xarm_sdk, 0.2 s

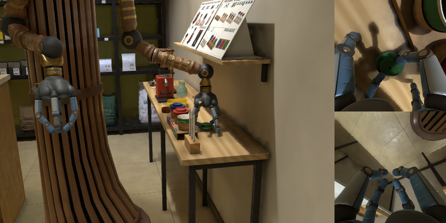R 257 -399 209, 20 -19 -96, 71 71 1, 25, tips 0 -22 179, 23 0 179, 0 23 179, -23 0 179. L 471 386 26, 1 2 -100, -57 -82 -2, 49, tips 0 34 165, 116 0 177, 1 -34 164, -116 0 177. Base. Camera 1163 -1161 578, -50 82 -27, 86 51 -2
right.set_servo_cartesian([257.5, -398.8, 209.2, 179.3, 16.0, 134.9])
right.set_gripper_position(111)
right.move_thumb(0.0, -22.4, 179.0)
right.move_index(22.7, -0.2, 179.0)
right.move_middle(-0.1, 22.6, 178.7)
right.move_ring(-22.9, 0.2, 178.9)
left.set_servo_cartesian([471.4, 385.8, 25.6, -178.7, -0.1, -34.6])
left.set_gripper_position(212)
left.move_thumb(0.0, 34.0, 165.1)
left.move_index(116.3, 0.1, 176.8)
left.move_middle(0.6, -34.2, 164.0)
left.move_ring(-116.3, 0.2, 176.9)
base.move(0.0, 0.0, 0.0)

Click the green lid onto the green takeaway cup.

right.set_gripper_position(112)
right.move_thumb(0.0, -22.4, 178.9)
right.move_index(23.7, -0.2, 179.0)
right.move_middle(-0.1, 23.5, 179.0)
right.move_ring(-22.8, 0.2, 179.0)
left.set_servo_cartesian([474.6, 390.8, 33.5, -173.1, -0.1, -32.8])
left.set_gripper_position(148)
left.move_thumb(0.0, 29.0, 162.8)
left.move_index(116.8, 0.0, 176.5)
left.move_middle(0.3, -24.8, 159.3)
left.move_ring(-116.8, 0.2, 176.6)
